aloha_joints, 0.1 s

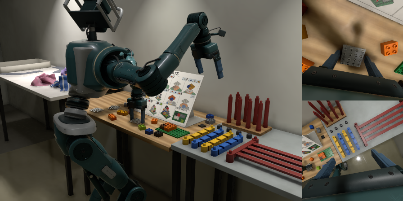R joints 109 93 -70 110 -83 108 -162, 348 -470 365, 34 0 -94, 0 -100 0, 110. L joints 85 23 -118 124 69 -68 127, 280 62 14, -1 -1 -100, 36 -93 1, 75. Torso joints 336. Base. Camera -401 -1376 584, 45 85 -28, 88 -47 -1
[1.490, 0.407, -2.055, 2.166, 1.207, -1.183, 2.214, 0.68, 1.902, 1.625, -1.224, 1.925, -1.452, 1.887, -2.824, 1.00, 0.336, 0.000, 0.000, 0.000]

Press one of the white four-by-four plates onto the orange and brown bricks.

[1.490, 0.408, -2.055, 2.166, 1.207, -1.183, 2.213, 0.32, 1.902, 1.625, -1.224, 1.925, -1.452, 1.887, -2.824, 1.00, 0.336, 0.000, 0.000, 0.000]
